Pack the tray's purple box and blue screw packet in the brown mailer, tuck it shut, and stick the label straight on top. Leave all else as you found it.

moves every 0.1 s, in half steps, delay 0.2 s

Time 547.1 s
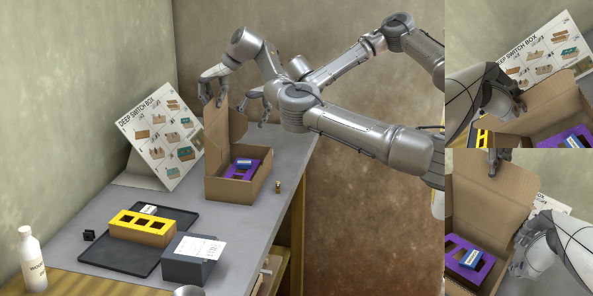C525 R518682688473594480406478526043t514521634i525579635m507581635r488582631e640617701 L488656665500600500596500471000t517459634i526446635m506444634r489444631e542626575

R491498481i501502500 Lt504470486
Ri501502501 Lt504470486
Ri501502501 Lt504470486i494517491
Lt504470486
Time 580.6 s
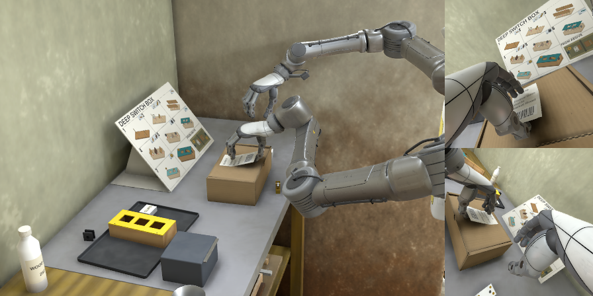C525 R525681702478597487411475462039t514523634i525579635m507578635r488579631e642620702 L509698657475596510596526491057t512492632i525418635m507418635r489418631e547679563

L497508497492498463500t501495502e491456517
L500504497495498474500t501495501e490462512
Lt500493501i499504500m500503500r500502500
L502502496500500497500t501481497i499511498m500506499r500506500
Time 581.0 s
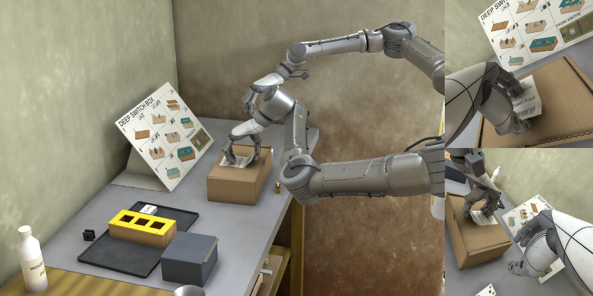C525 R525681702478597487411475462039t514523634i525579635m507578635r488579631e642621702 L509700657502600504600498492052t513486633i525418635m507418635r489418631e545671567

Lt502472494i499516497m499509498
Lt501482496i499509498m500505499
Lt498510503i501491502m500496502r500497500
L502498496t497519505i501486503m500492502r500494500
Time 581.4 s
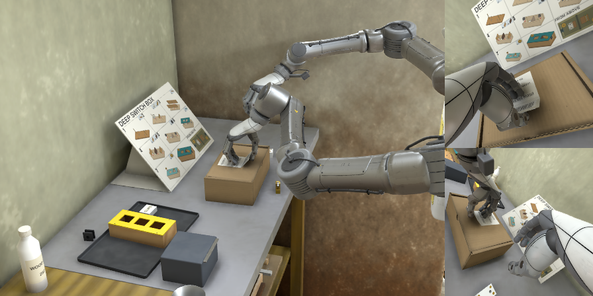C525 R526681702478597487411475462039t514523634i525579635m507578635r488579631e642621702 L509700657507600503599493492020t516465630i524431633m506425634r489423631e544669567

Lt497515503r500495500
Lt499505500i500493501m500494501
Li500495500m500496501
Lt500498500i500497500m500498501r500502500
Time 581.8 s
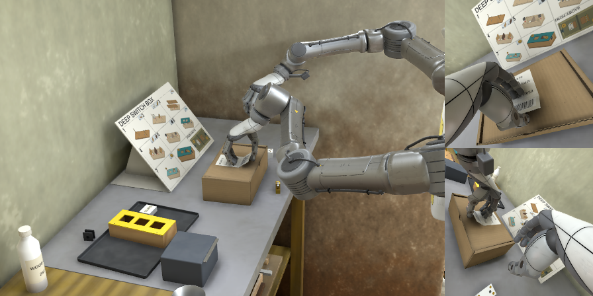C525 R526681702478597487411475462039t514523634i525579635m507578635r488579631e642621702 L509700657507600503599493492043t514480634i525421635m506420635r489418631e544669567

L502502496t500502500i500495500m500495501r500498500
L504504496t499505500i500491500m500490500r500494500
L506504494t499509500i500487500m500485500r500491500
L506504494t498509500i500484499m501483500r500491500
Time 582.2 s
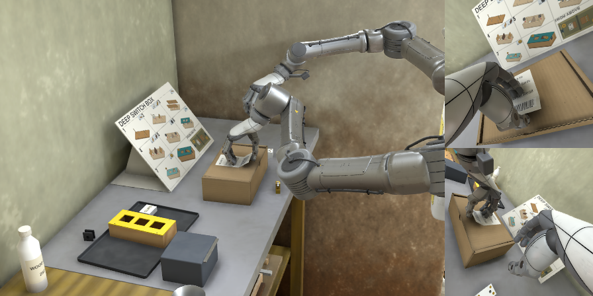C525 R526681702478597487411475462039t514523634i525579635m507578635r488579631e642621702 L509700657507600503599493492045t514480634i525418635m506419635r489418631e544669567

L506504494i500486499m501486500
L507504496m500489500
L511502497i501497500
L517500495i501501500m500494501e497496500
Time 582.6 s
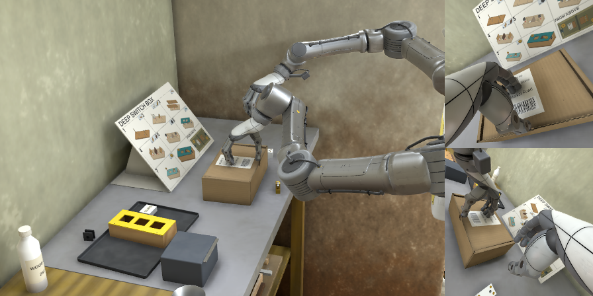C525 R526681702478597487411475462039t514523634i525579635m507578635r488579631e642621702 L510700657506600503600494492069t512490634i525402635m507406634r489408631e544669567

L528500492i500506501m500496502e492492494
L540500490i500507501m500501502e490492493
L548502490i500506501m500505502e492494494
L551502490i500503500m500508501e490492496
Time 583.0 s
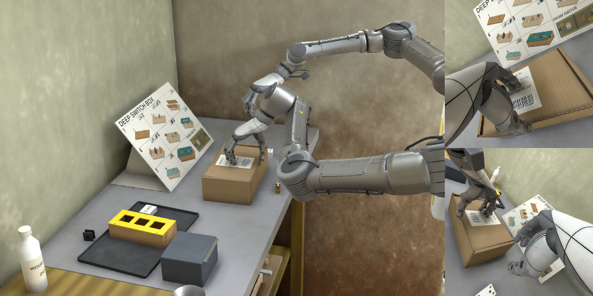C525 R525681702478597487411475462039t514523634i525579635m507578635r488579631e642621702 L514699656506600503600494492075t512491634i525402635m507397635r489407631e543669566

L540504492m500509501e492488497
L521508496m500509500e494488500
L504508499m500509500e496488501
L492506500m500508500e493482504
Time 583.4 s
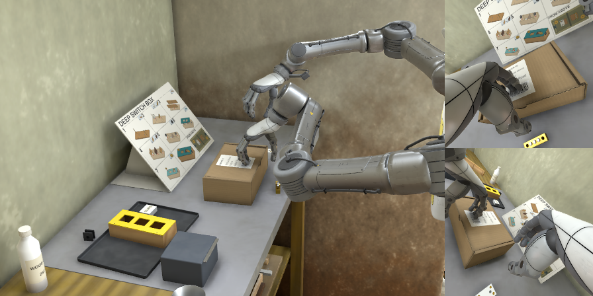C525 R526681702478597487411475462039t514523634i525579635m507578635r488579631e642620702 L523699655506600503600495492070t512491634i525408635m507402636r489407631e540667564

L476504506m499508500e491472505
L459500512e494468508
L447500514e500470514
L440500516m500498501
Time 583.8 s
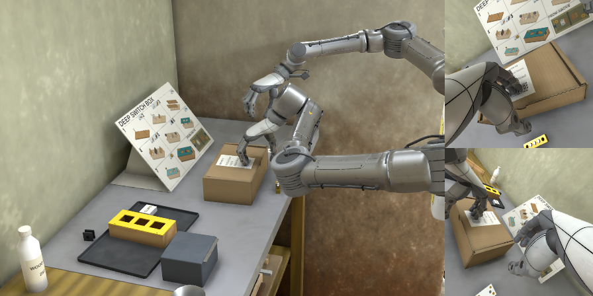C525 R526681702478597487411475462039t514523634i525579635m507578635r488579631e642621702 L520700656506600503600494492064t512491634i525409635m506412635r489407631e538662564

L442500514i500497501m501496501
L446502513i500495501m501495501
L457504510m501494501
L472504505i500493500m500494501
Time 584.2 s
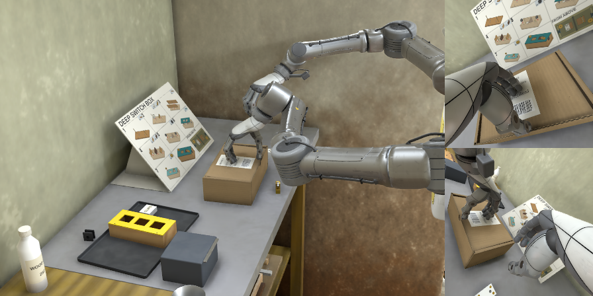C525 R526681702478597487411475462039t514523634i525579635m507578635r488579631e642620702 L509699659507600502599493492062t512491634i525411635m506413635r489407631e539658567

L483506500m500493501
L493506498i501493499m500493500
L497506497
Lm500493501
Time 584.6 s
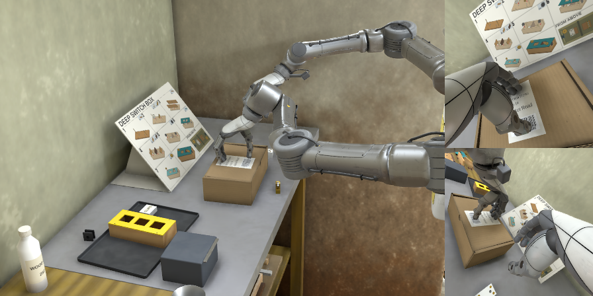C525 R526681702478597487411475462039t514523634i525579635m507578635r488579631e642621702 L503699661506600503600494492065t512490634i524408636m506410635r489407631e540655569

Rt500499500i500501500m500501500r500501500 Lt500501500i500496500m500493501r500499500
R501496499t499496500i500505500m500505500r500504500 L500494497t499505500i500493500m501488501r500495500
R504494499t499492500i500508500m500508500r500508500 L500476494t499508500i500489500m501483501r500492500
R510488499t498490500i500510500m500510500r500510500 L500454483t498510499m500482499r500490500
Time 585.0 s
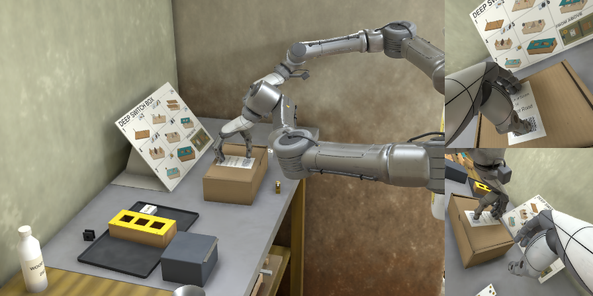C525 R526681702478597487411475462041t514522634i525579635m507579635r488580631e642620702 L503699661506600503600494492069t512491634i525404635m506408635r489406631e540655569

R516480499t498489500i500510500m500511500r500511500 L502432468t498510499i500494500m500492499r500490500
R521472499t498489500i500511500m500511500r500511500 L506426442t498511500i500496501m499496500r500490500e456474457
R524468499t498489500i500511500m500511500r500511500 L505432418t499509499m500498500r500492500e439466431
R523470501t498490500i500510500m500510500r500510500 L502440404i500496499r500495500e440472422
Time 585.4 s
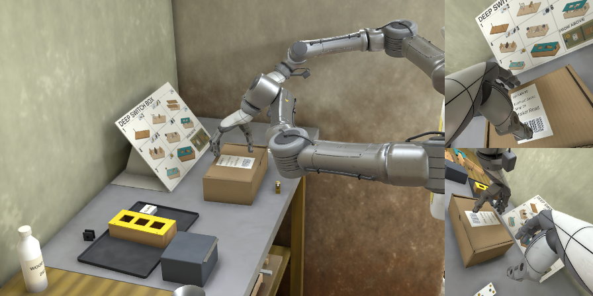C525 R527679703478597487411475462065t512510634i525592635m507592635r488593631e645619702 L502689658507600503600493492096t510503634i525392635m507389635r489394631e534651563

R518474502 L502442401e451482428
R514482500 L503454419r500499500e463482438
R510486502 L501466443e473468454
L504480469e485470476
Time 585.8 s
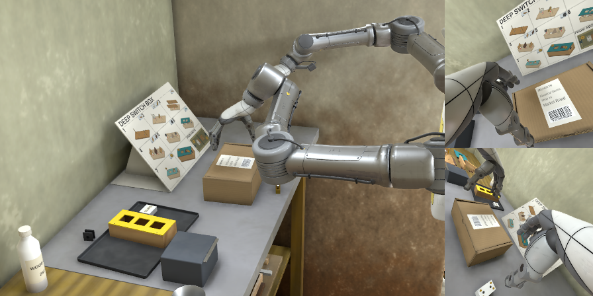C525 R532673703478597487411475462088t510499634i525603635m507603636r488604631e649616702 L503677639506600504600494492104t509510633i525388635m507387635r489387631e523647546

Le496484496
L502498496
R502498496
hold
